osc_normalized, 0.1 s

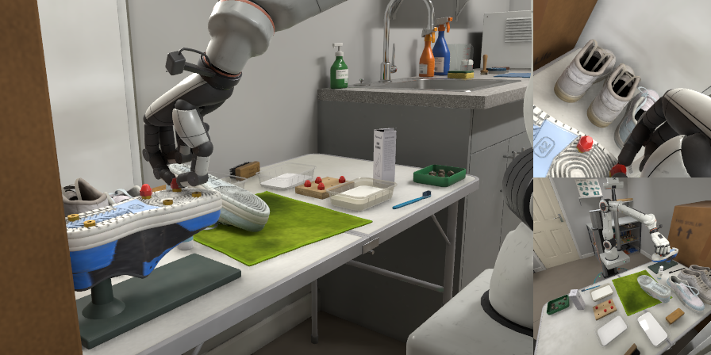R 547 267 856, 3 0 -100, 100 3 3, 1, tips 25 49 154, 26 82 157, 9 62 97, -14 58 87, -31 57 79. Base. Camera -112 767 1072, 66 -71 -24, -74 -67 -3

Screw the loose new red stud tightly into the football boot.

[-0.001, 0.003, 0.007, -0.001, -0.006, -0.255, 1.00, 0.000, 0.000, 0.000, 0.000, 0.000, 0.000, 0.000, 0.000, 0.000, 0.000, 0.000, 0.000, 0.000, 0.000, 0.000, 0.000, 0.000, 0.000]
